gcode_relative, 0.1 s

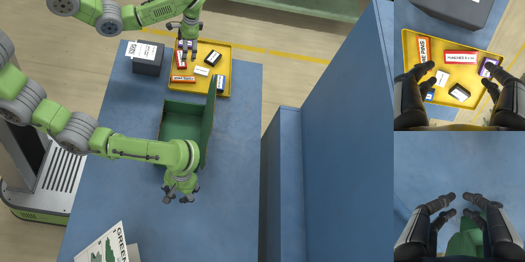R 602 -305 951, 8 0 -100, -94 33 -8, 12, tips 19 -14 146, 18 14 146, -18 15 146, -18 -14 146. L 544 327 908, 0 0 -100, -27 96 0, 95, tips 19 55 147, 18 -55 147, -18 -56 147, -18 55 147. Base. Camera 553 -748 2064, 6 52 -85, 98 11 13

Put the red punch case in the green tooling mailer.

T1 G91 G1 X0.0 Y0.0 Z0.0 A0.0 B0.0 C0.0 S12.7
T2 G91 G1 X-9.8 Y-1.3 Z0.0 A0.0 B0.0 C0.0 S84.3
T2 M100 (thumb) 0.0 -6.0 1.2
T2 M100 (index) 0.0 9.1 1.2
T2 M100 (middle) 0.0 8.1 1.2
T2 M100 (ring) 0.0 -8.9 1.2
